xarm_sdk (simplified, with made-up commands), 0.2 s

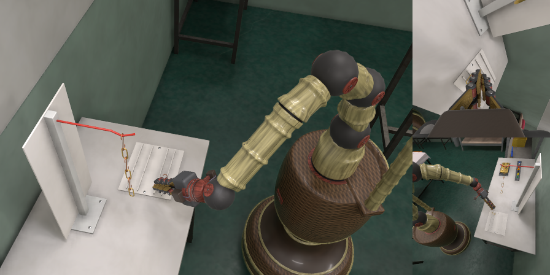R 676 54 88, 49 -61 -62, 32 -53 78, 0. Base. Camera 737 744 1138, -18 -62 -76, -98 20 6
arm.set_servo_cartesian([675.9, 53.8, 88.1, 128.2, -3.8, 35.6])
arm.set_gripper_position(2)
base.move(0.0, 0.0, 0.0)

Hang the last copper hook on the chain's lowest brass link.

arm.set_servo_cartesian([671.6, 66.2, 92.3, 124.5, 2.5, 43.2])
arm.set_gripper_position(0)
